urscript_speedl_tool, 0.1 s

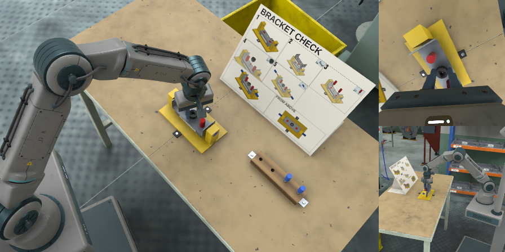R 28 951 551, 0 100 0, -95 0 -32, 29. Base. Camera 1013, 1 88 47, 100 -2 0

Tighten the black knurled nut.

speedl(in_tool([0.000, 0.000, 0.000, 0.00, -0.01, 2.05]), a=5)
rq_move(255)
set_base([0.000, 0.000, 0.00])
